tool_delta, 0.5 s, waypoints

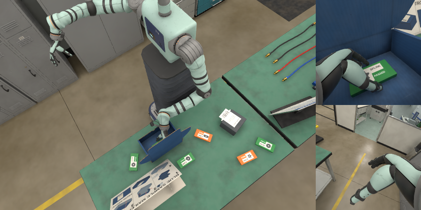R -635 866 736, 31 90 -31, -87 13 -48, 81, tips 13 -10 103, 18 89 104, 3 90 105. L -122 1298 345, -47 82 -32, -56 0 83, 39, tips 12 -4 105, 11 -74 106, 5 -38 53. Base. Camera 1320, -10 90 44, 99 11 0

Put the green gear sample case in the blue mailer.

R500500500500500500500t500500500i500500500m500500500 L578510422483505513510t500508499i501492498m500501510 B500500500
